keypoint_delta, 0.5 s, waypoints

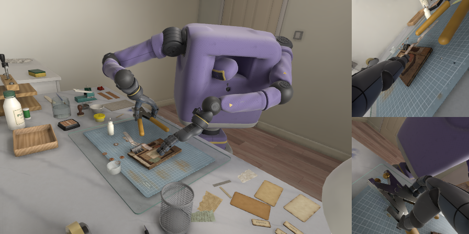R -107 370 851, -1 100 1, 84 0 54, 62, tips 15 1 106, 26 79 107, 7 79 107. L 52 427 680, -1 100 -2, 87 2 49, 26, tips 51 -88 63, 26 -130 85, 7 -130 85. Camera 433, 3 39 92, 100 -7 0

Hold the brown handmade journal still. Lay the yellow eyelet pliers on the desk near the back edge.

R500497500513500508488500492t506534496i500475496m500487499 L499504499493499496519501511t500500500i500504504m500504505
